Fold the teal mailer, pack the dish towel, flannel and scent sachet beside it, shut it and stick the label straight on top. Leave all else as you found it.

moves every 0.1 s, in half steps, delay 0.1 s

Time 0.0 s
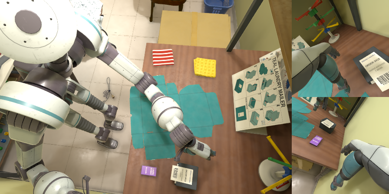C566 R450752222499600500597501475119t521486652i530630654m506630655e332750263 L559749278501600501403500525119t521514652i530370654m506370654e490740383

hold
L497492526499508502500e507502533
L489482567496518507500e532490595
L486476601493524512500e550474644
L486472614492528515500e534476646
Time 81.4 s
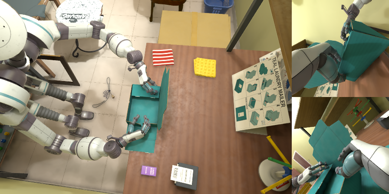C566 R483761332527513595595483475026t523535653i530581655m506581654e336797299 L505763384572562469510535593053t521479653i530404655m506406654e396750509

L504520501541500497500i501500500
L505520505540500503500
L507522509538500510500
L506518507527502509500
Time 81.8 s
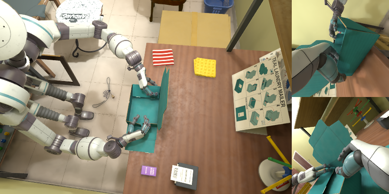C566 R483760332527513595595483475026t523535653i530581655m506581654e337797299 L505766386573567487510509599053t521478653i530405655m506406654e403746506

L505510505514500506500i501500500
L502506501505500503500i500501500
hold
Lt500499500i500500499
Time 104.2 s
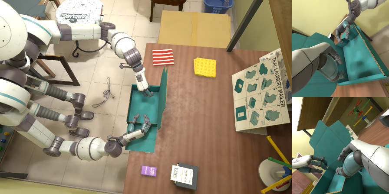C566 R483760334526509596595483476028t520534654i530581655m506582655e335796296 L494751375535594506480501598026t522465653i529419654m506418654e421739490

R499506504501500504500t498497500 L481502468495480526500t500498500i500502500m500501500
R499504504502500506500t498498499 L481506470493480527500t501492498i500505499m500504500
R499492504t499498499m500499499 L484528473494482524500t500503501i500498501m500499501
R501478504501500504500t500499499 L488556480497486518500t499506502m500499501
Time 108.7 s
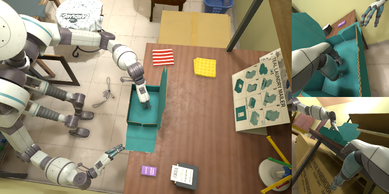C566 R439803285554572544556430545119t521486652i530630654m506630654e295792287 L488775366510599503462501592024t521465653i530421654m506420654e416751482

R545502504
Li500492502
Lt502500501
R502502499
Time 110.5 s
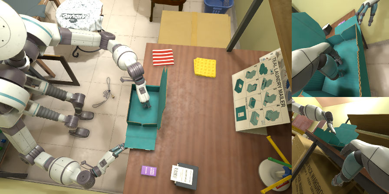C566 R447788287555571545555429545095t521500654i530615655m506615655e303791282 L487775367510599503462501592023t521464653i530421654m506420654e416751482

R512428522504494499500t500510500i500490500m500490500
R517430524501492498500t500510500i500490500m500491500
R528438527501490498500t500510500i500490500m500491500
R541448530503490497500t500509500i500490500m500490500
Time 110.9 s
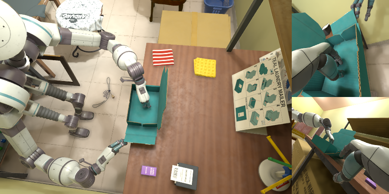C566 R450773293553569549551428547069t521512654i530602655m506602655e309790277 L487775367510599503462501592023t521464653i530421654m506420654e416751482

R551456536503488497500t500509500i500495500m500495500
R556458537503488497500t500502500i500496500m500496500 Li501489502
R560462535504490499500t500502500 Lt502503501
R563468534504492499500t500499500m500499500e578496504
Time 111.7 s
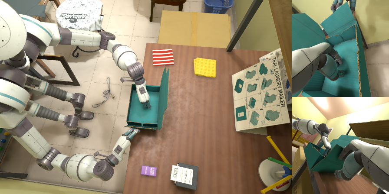C566 R474758308549565559542424549040t522528652i530586653m506591654e339787276 L487775367510599503462501592023t521464653i530420654m506420654e416751482

R563490524492496486500i500510501m500503501
R554494514485498477500t499493501i500511502 Lt502503501i501488502
R548496510481498470500i501507501 Li501487502
R546498508478498467500
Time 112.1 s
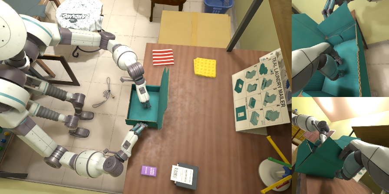C566 R485756312557562554529423557053t521522653i530596655m506594655e350786279 L487775367510599503462501592023t521464653i530420654m506420654e416751482

R546500508476498467500
R546500508477498469500 Lt502504501
R542502517480498472500i500501500
R531504531480500481500i500500499
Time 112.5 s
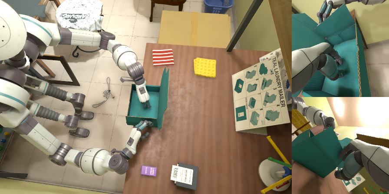C566 R495755314569555547510429569053t521522653i530597655m506594655e357785283 L487775367510599503462501592023t521464653i530420654m506420654e416751482

R521510546480502487500i500499500
R512520557478504494500 Lt502505501
R506528561476506496500i500501500
R504536559472506497500 Li501487503
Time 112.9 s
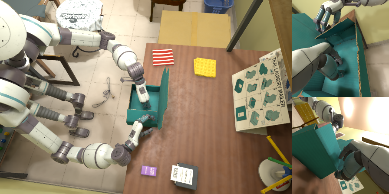C566 R497757323574557536507440579052t521522653i530594655m506594655e357786285 L487775367510599503462501592023t521464653i530420654m506420654e416751482

R504536545468504498500
R503532526465504499500
R503526510462502498500
R504526505460502499500t502501500i500500501e509486479
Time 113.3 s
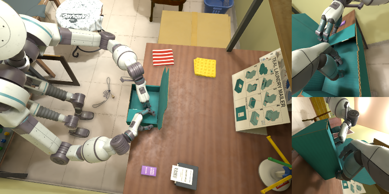C566 R497763329576562519509461592054t520521653i530596654m506594655e357784282 L487775367510599503462501592024t522464653i530420655m506420654e416751482

R504524501461500500500 Lt501504501i500486502
R506520498462500504500t502501500
R506520492463500510500i501500500
R508522490465500518500t500500501
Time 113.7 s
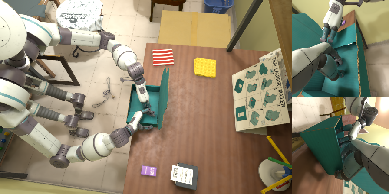C566 R497766328575566502509487599053t522522653i529595655m506594655e361780277 L487775367510599503462501592024t521464653i530420654m506420654e416751482

R509520489474500518500t499500500i501499500 Lt501505501
R507514494 Li501487503
hold
hold
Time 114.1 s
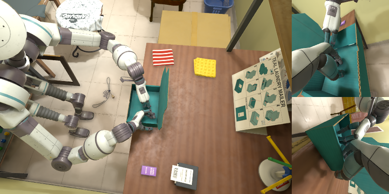C566 R497768327570571494510499600052t521522653i530594655m506594655e365776274 L487775367510599503462501592024t521464653i530420655m506420654e416751482

hold
R508512498495500514500t500503500m500496500
R510520497491502527500t500505500m500495500
R509522495489502534500m500495500
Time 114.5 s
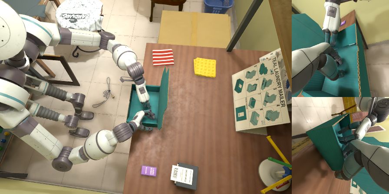C566 R497770326564577491510503599048t521524653i530594655m506591655e370774274 L487775367510599503462501592024t521464653i530420655m506420654e416751482

R508524498489502536500t500504500m500495500e558470509
R509522495489502536500t500504500i500499500m500495500 Li501486502
R510522497489504536500t500504500m500495500
R512518497492504538500t500504500m500501500
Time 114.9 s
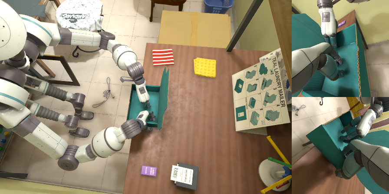C566 R497774326546588485510512599041t521529653i530594655m506586654e378769275 L487775367510599503462501592024t522464653i530420655m506420654e416751482

R512514499494506539500t500504500m500502500
R512518497495506541500t500504500
R512520497494506539500t500504500
R509520495495504526500t500504500 L502530499
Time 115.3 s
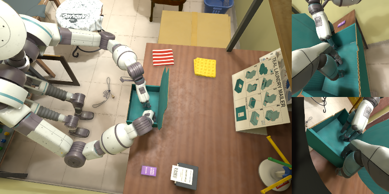C566 R498774326518596480509518598036t522534653i528593654m506588654e394759280 L487775367510599503462501592024t522464653i530419654m506420654e416751482

R505520495500502515500t500504500
R501520489511502503500t500503500 Lt500506502
R500520485524500497500t500503500
R500518484532500495500t500503500
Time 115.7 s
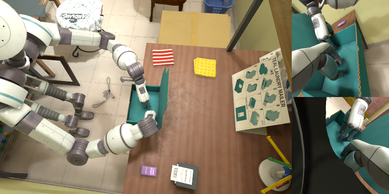C566 R498775325513598489510510599032t522538653i529593655m505589654e394760281 L487775367510599503462501592025t522464654i530418655m506420654e416751482

R500516484534500495500t500503500m501500500
R502514483534500495500t499503500m501500500 Li501489502
R502512483535500492500t499503500 Lt500506501i500490502
R502510483536500494500t500503500m500499500
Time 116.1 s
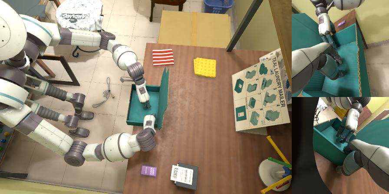C566 R498776324517598513510485598031t521542653i530594655m506593655e388765281 L487775367509599503462500592025t522464654i530418655m506420654e417751482

R501510481536500494500t500503500 Lt500506500i500491502
R502510479536500496500t501503500m500497499
R502512477534502497500t501502500i500499499 Li501491502
R503510482524502497500t501501500m500497498 Li501491502
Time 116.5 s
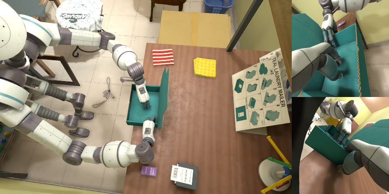C566 R497776321520591536509462592029t520547652i530597655m506597656e384769282 L487775366510599502462501592026t521466653i530418655m506420654e416751482

Rt501500501i500499500m500496498 Lt501504501i501492502
Ri500499500m500496498 Lt500499500i500500501m500501500
Ri500499500m500497499 L501530502504500501500t500495499i500504499m500502499
Rt501499501i500499500 Lt501493498i500506498
Rt501499501i500499500m500497499 Lt501493499
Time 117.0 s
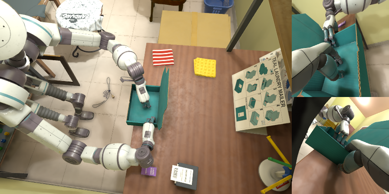C566 R497776321520590539509458590029t520551652i530600655m506600656e384770282 L487775366510599502462502592025t521465653i530418655m506421654e416751482

Rt501499501i500499500 Li500505499
Rt501500501i499500500m500497499 Lt501494499i500506499m500501500
Rt501497500i499499499m500497498
Rt502506497i499492499m500493498 Lt501497499i500506499
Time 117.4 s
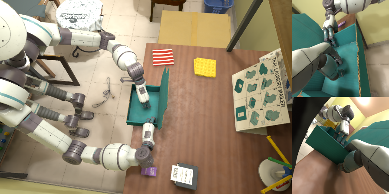C566 R497777321520590539509458590028t521552653i530601655m506601656e384770282 L487775366510599502462502592018t522459652i530420654m506422654e416751482

Rt503517492i500484498m500489497 Lt500501500i500504500m500499500
Rt504526487i500477497m500485496 Lt500503501i500502500
R503502497498502499500t503522490 Lt500504501
R505500503486500502500t502509496i500482498m500487498 Li500502500
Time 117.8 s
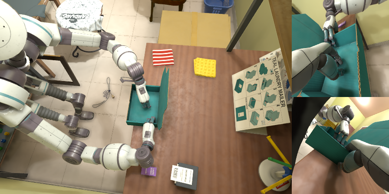C566 R497777321520590540509458590021t522557650i530598654m506599655e384770283 L487775366510599502462503592017t522458652i530420654m506422654e416752482

R505500511474500503500t500487501i500486499m500488499
R506500515466500505500t500477503i500490501m500489500
R507504517464500506500t499475502i500492500m500491500
R508506514462500506500i500493500m500493500
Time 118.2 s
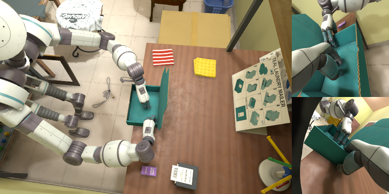C566 R497775323518595526509472596026t522545652i530591655m506591655e386767281 L487775366510599502462502592018t522459652i529420654m506421654e416752482

R507508517462500504500t499493500e523480502
R507506517462500504500t500499500i500495499m500496499
R507506519464500506500
R507504519464500506500
